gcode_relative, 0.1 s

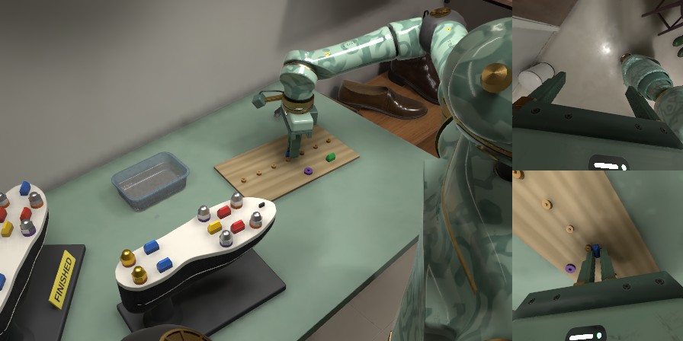R 396 -483 27, 0 1 -100, 41 -91 0, 11. L 202 580 301, 0 0 -100, 0 -100 0, 110. Base. Camera 273 466 787, 16 -74 -66, -97 -23 2

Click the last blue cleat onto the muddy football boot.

T1 G91 G1 X0.0 Y0.0 Z0.0 A0.0 B0.0 C0.0 S0.0
